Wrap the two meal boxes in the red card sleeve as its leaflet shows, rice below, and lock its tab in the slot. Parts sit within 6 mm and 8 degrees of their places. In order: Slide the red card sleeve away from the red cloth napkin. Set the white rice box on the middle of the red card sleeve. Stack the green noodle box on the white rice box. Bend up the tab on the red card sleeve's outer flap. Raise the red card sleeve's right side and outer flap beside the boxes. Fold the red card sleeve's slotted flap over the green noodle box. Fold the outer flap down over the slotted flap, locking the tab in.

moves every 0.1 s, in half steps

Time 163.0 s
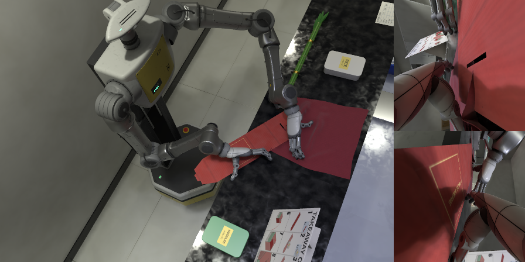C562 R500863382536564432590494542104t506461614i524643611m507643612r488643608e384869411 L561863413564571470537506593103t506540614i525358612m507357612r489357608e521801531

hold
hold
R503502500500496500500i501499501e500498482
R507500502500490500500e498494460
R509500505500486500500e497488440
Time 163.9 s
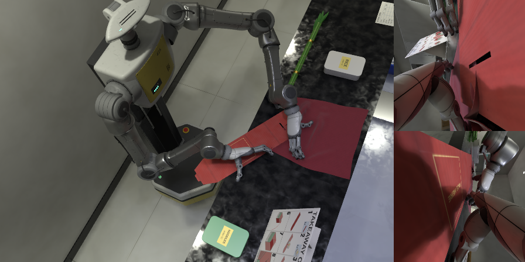C562 R505863384548564440581494559104t506461614i524642612m507643612r488643608e383866396 L561863413564571470537506593103t506540614i525358611m507357612r489357608e521801531

R515502506500478500500i503500500
R514502507500478500500
R514502507500478500500i504501499
R514502507501480502500
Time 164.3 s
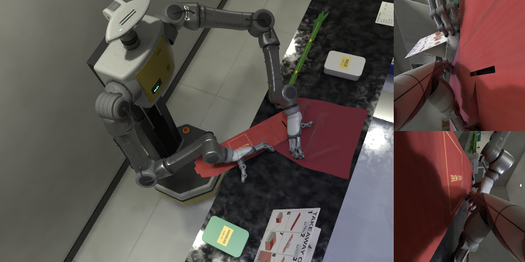C562 R508863386557564448571494570104t506461614i524642612m507643612r488643608e383863386 L561863413564571470537506593103t506540614i525358611m507357612r489357608e521801531

R514500507501480502500
R515500506500478500500 Li506505505
R515502506500478500500
R514502507498478501500i504501499
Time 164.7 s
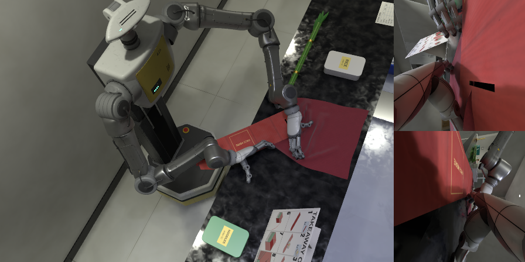C562 R511863388564564457560494580104t506461614i524641612m507643612r488643608e384858377 L561863413564571470537506593103t506539614i525358612m507357612r489357608e521801531

R514502507500478500500
R512500505500482500500i505502499
R508502506498486501500i505503499
R505502506498490501500i505503499 Li505505503
